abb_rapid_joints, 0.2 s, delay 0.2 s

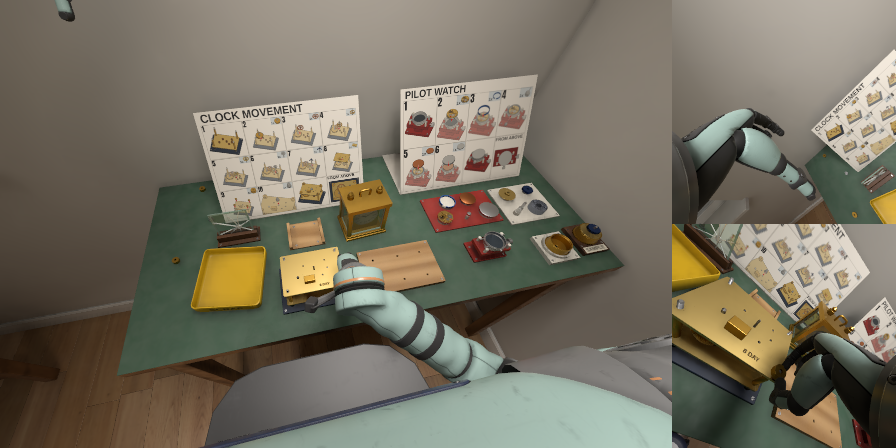R joints 3 14 -45 127 21 -120 94, 313 -88 84, 0 0 -100, 98 -18 0, 5, tips 12 26 90, 15 50 92, 6 37 53. L joints 108 64 -69 85 119 -104 79, 533 199 546, 0 0 -100, -100 0 0, 52, tips 13 6 104, 13 -79 104, 5 -36 63. Torso joints 380. Base. Head -12 53. Camera 73 -15 652, 57 -12 -81, -21 -98 0
T_ROB_R: MoveAbsJ [3.3,13.9,-45.4,126.5,21.1,-120.1,94.0], vmax, fine, tool0;
T_ROB_R: g_MoveTo 5.0;
T_ROB_R: Set_thumb [12.5,26.2,90.3];
T_ROB_R: Set_index [15.1,50.1,91.8];
T_ROB_R: Set_middle [5.7,37.4,52.9];
T_ROB_L: MoveAbsJ [108.4,63.7,-69.0,85.5,118.8,-104.2,79.5], vmax, fine, tool0;
T_ROB_L: g_MoveTo 51.6;
T_ROB_L: Set_thumb [12.5,6.2,103.8];
T_ROB_L: Set_index [12.9,-79.5,104.5];
T_ROB_L: Set_middle [5.4,-36.4,62.6];
Set_torso [379.9];
Set_base [0.0,0.0,0.0];
Set_head [-11.9,53.4];

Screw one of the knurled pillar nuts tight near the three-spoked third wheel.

T_ROB_R: MoveAbsJ [17.8,25.8,-57.6,126.9,37.6,-128.0,118.6], vmax, fine, tool0;
T_ROB_R: g_MoveTo 12.8;
T_ROB_R: Set_thumb [12.5,19.8,90.6];
T_ROB_R: Set_index [15.0,56.8,91.9];
T_ROB_R: Set_middle [5.7,37.5,52.8];
T_ROB_L: MoveAbsJ [108.3,63.9,-68.9,85.7,118.9,-104.2,79.4], vmax, fine, tool0;
T_ROB_L: g_MoveTo 33.1;
T_ROB_L: Set_thumb [12.7,-4.6,94.9];
T_ROB_L: Set_index [14.0,-61.6,90.9];
T_ROB_L: Set_middle [5.4,-36.4,62.5];
Set_base [0.0,0.1,0.0];
